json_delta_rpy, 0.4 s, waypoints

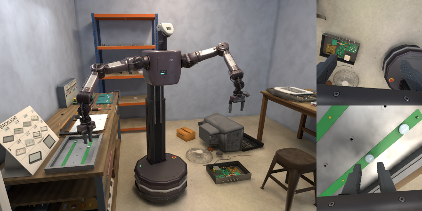R 321 -656 821, 0 0 -100, -58 81 0, 27. L 438 455 897, 0 0 -100, 0 -100 0, 110. Base. Camera 1582 -721 1418, -87 39 -30, 41 91 -1

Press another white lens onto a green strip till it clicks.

{"right": {"position": {"x": 1.8, "y": 0.7, "z": 2.4}, "rotation": {"roll": 0.0, "pitch": 0.1, "yaw": 0.5}}, "left": {"position": {"x": 0.3, "y": -0.3, "z": 0.0}}, "base": {"forward": 0.0, "left": 0.1, "turn_left": 0.0}}
